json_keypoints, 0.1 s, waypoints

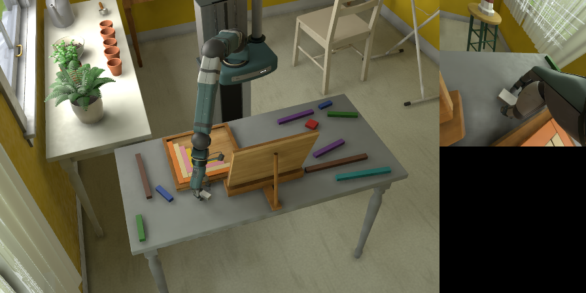R 600 -378 780, 9 23 -97, 56 -82 -14, 22, tips 15 21 124, 15 73 126, 6 44 75. Base. Camera 1689 -665 2216, -66 22 -72, 37 93 -5
{"arm": {"points": [589.4, -405.5, 896.8, 587.9, -360.9, 783.4, 611.5, -395.3, 777.4], "thumb": [14.7, 21.2, 123.9], "index": [15.4, 73.2, 125.6], "middle": [6.2, 43.5, 74.5]}, "base": [0.0, 0.0, 0.000]}

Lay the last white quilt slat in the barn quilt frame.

{"arm": {"points": [589.0, -405.6, 894.8, 589.5, -363.5, 781.0, 609.7, -392.9, 775.9], "thumb": [15.7, 25.2, 123.9], "index": [14.5, 68.5, 125.6], "middle": [6.1, 43.5, 74.8]}, "base": [-0.2, 0.0, 0.000]}
